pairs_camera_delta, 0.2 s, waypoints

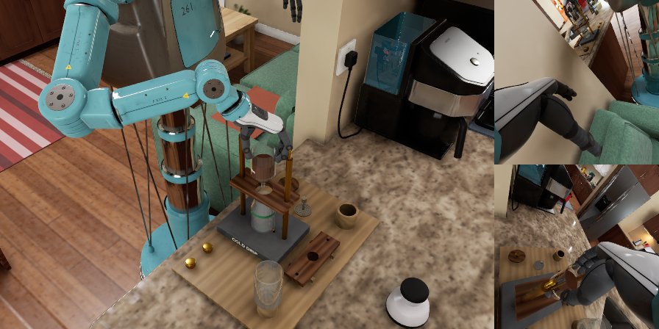R 39 -24 1029, 1 75 66, 100 -1 0, 49, tips 15 13 125, 21 77 126, 3 76 126. L 157 -552 1679, 1 75 66, -27 -64 72, 96, tips 15 12 123, 21 -106 124, 4 -106 125. Base. Camera 938, -1 -75 -66

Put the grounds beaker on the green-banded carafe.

R: position x=+1 y=+4 z=+4 grip=-15 thumb thumb_x=+1 thumb_y=+28 thumb_z=-5 index index_x=-1 index_y=-17 index_z=-3 middle middle_x=+1 middle_y=-11 middle_z=-3 | L: position x=+0 y=+0 z=+0 | base forward=+0 left=+0 turn_left=+0.0
